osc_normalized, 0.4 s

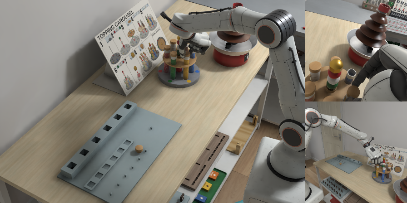R 595 -381 167, 26 -14 -95, -46 -89 0, 11, tips 21 45 176, 22 91 179, 9 64 89, -15 61 80, -31 59 72. Base. Camera 114 1178 1290, 29 -70 -66, -92 -39 0

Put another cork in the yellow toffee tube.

[0.000, 0.000, 0.000, 0.000, 0.000, 0.000, 0.77, -0.004, -0.058, 0.010, -0.004, 0.063, 0.011, 0.000, 0.000, 0.000, 0.000, 0.000, 0.000, 0.000, 0.000, 0.000, 0.000, 0.000, 0.000]
